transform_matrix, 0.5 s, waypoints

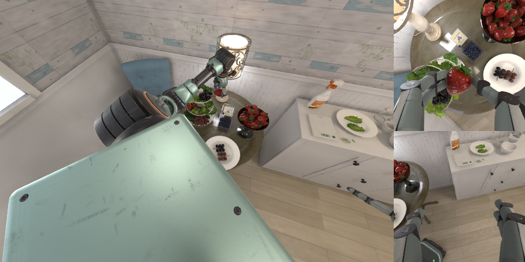R 634 -249 405, 59 33 -74, 48 -87 0, 126, tips 0 -75 146, 12 74 147, -12 74 147. L 549 513 367, 19 14 -97, -20 -97 -17, 43, tips 0 30 145, 12 -29 146, -12 -30 147. Camera 92 59 917, 29 45 -85, 84 -54 0
right matrix: 0.645 0.485 0.590 0.634 0.359 -0.875 0.326 -0.249 0.674 0.002 -0.739 0.405; gripper: 0.126; thumb: 0.000 -0.075 0.146; index: 0.012 0.074 0.147; middle: -0.012 0.074 0.147
left matrix: 0.963 -0.197 0.185 0.549 -0.223 -0.965 0.136 0.513 0.152 -0.172 -0.973 0.367; gripper: 0.043; thumb: 0.000 0.030 0.145; index: 0.012 -0.029 0.146; middle: -0.012 -0.030 0.147

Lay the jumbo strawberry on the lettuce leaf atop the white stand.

right matrix: 0.645 0.484 0.591 0.634 0.359 -0.875 0.325 -0.249 0.675 0.002 -0.738 0.405
left matrix: 0.939 -0.334 0.083 0.443 -0.344 -0.906 0.248 0.636 -0.008 -0.261 -0.965 0.374; gripper: 0.028; thumb: 0.000 0.026 0.145; index: 0.012 -0.026 0.146; middle: -0.012 -0.026 0.146
